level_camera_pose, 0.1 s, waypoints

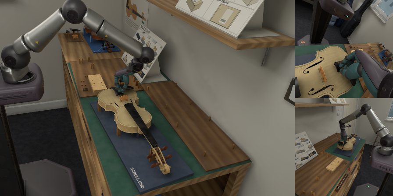R -80 639 1125, 0 100 -1, -90 1 44, 0, tips 15 39 124, 24 53 124, 6 53 125, -10 40 61, -21 40 56. Base. Camera 775, 4 52 86, 100 -8 0
R480660531500600499410501544000t500500500i500500500m500500500r500500500l500500500 B500500500

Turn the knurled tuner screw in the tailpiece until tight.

R480660531500600500451500587000t501506498i499499500m500498499r500501498l500500498 B500501500
